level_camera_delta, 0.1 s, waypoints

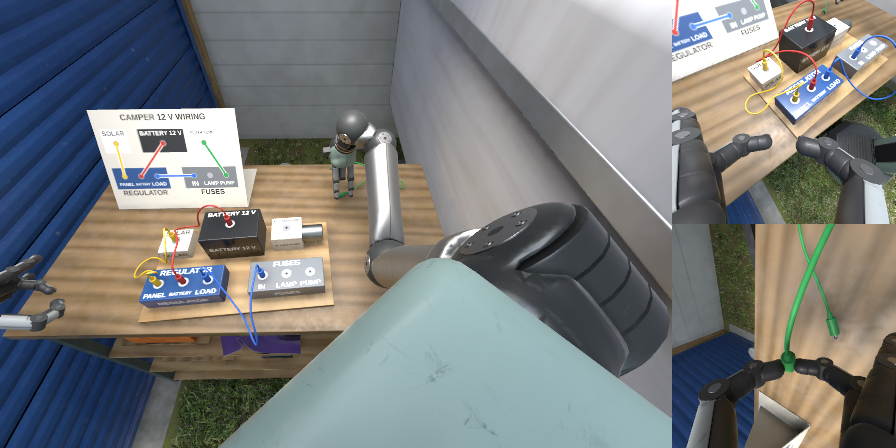R 0 572 680, -17 88 45, 23 48 -85, 9, tips 0 -9 128, 23 104 128, 0 18 131, -23 102 129. L -534 502 213, 43 69 58, 79 2 -61, 24, tips 0 22 129, 23 -99 133, 0 -20 131, -23 -103 129. Base. Head -41 52. Camera 682, 0 79 61, 100 0 0

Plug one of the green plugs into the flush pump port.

R469472465534455461491t500512491i500500500m500477486r500502498 L501500501500500500501t500501501i500496496m500500500r500500500 B500500500 E501500
